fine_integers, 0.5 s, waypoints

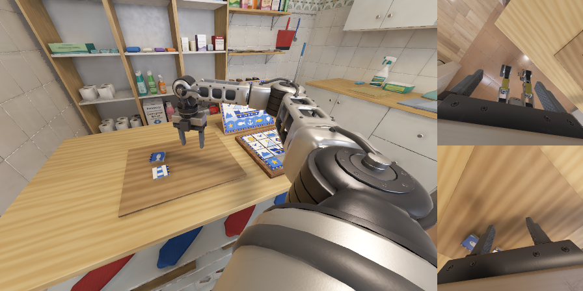R 463 -373 66, 0 0 -100, -93 -38 0, 66. L 377 145 246, 0 0 -100, 0 -100 0, 110. Base. Head -52 36. Camera 94 -69 389, 50 -64 -58, -78 -62 0
46350,-37305,6569,26048,-17501,-49,6592,37651,14473,24619,-31410,-14,-25,11000,0,0,0,-9023,6212

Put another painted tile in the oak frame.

55237,-27478,4481,29314,-11267,4,6592,37658,14483,24608,-31417,-15,-17,11000,-2,1,0,-9020,6212
